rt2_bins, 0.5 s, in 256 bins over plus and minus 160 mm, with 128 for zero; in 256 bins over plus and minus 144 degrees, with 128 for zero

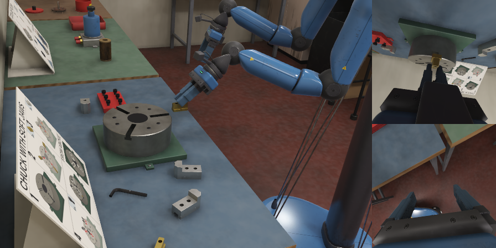R 570 -232 132, 37 9 -92, 21 -98 -2, 94. L 595 253 146, 67 37 -65, -48 88 0, 14. Base. Camera 458 1369 685, 9 -87 -49, -99 -14 6

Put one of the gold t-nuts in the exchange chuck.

0 128 128 128 128 128 128 0 129 127 107 128 128 128 255 128 128 128
